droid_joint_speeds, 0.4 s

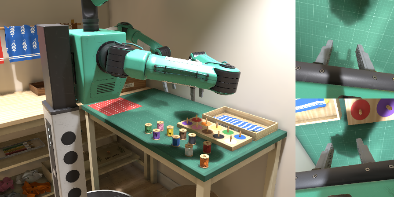R joints 78 46 -83 114 -102 82 -30, 547 -165 935, 12 14 -98, -98 -11 -14, 50. L joints 99 28 -109 114 -97 65 3, 523 42 934, 15 -14 -98, -98 -11 -14, 50. Torso joints 631. Base. Camera -410 -1254 1395, 49 81 -31, 85 -52 -2

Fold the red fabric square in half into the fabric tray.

[-0.02, -0.43, -0.03, 0.07, -0.05, 0.12, 0.47, 0.55, 0.03, 0.55, -0.06, 0.39, -0.01, 0.03, -0.17, 0.55, 0.000, 0.000, 0.000, 0.000]
